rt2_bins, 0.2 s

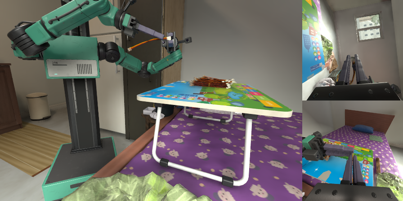R 443 346 944, 46 80 -38, 87 -50 0, 2. L 453 382 938, 88 -48 -4, 1 -7 100, 12. Camera 962 119 835, -91 33 -23, 34 94 0

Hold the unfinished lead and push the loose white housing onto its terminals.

0 128 128 128 128 128 128 255 129 131 127 120 132 128 255
